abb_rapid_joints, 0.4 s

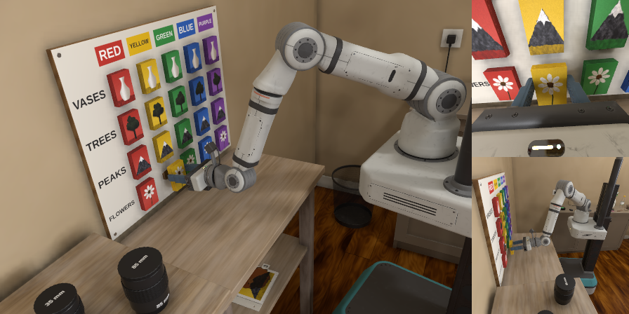R joints -50 60 99 43 -65 -14, 618 451 872, 97 19 -15, 19 -98 0, 55. Torso joints 500. Camera -200 1028 1436, 62 -63 -47, -74 -66 -9
MoveAbsJ [-50.1,59.9,99.1,43.4,-65.3,-14.5], vmax, fine, tool0;
g_MoveTo 55.4;
Set_torso [500.5];

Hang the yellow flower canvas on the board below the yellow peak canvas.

MoveAbsJ [-50.0,60.8,97.4,43.6,-66.0,-15.0], vmax, fine, tool0;
g_MoveTo 54.5;
